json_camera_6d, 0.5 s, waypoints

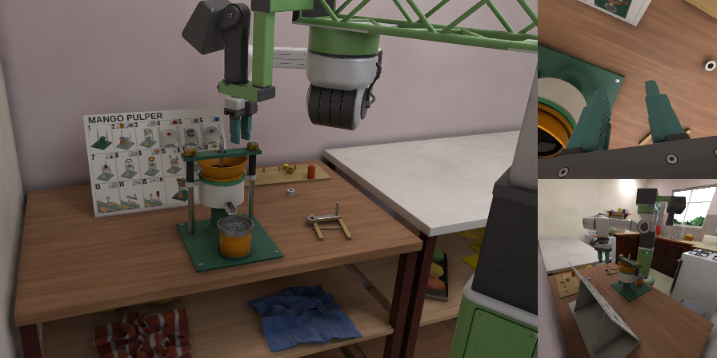R -83 -122 1474, -4 92 39, 59 -29 75, 38. Base. Camera 703, 4 -92 -40
{"arm": {"position": [-0.083, -0.122, 1.474], "rotation": [-0.808, -0.260, 0.528, 0.587, -0.295, 0.754], "gripper": 0.038}, "base": [0.000, 0.000, 0.000]}

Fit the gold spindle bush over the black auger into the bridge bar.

{"arm": {"position": [0.014, -0.123, 1.647], "rotation": [-0.789, -0.272, 0.551, 0.613, -0.293, 0.734], "gripper": 0.041}, "base": [0.000, 0.000, 0.000]}
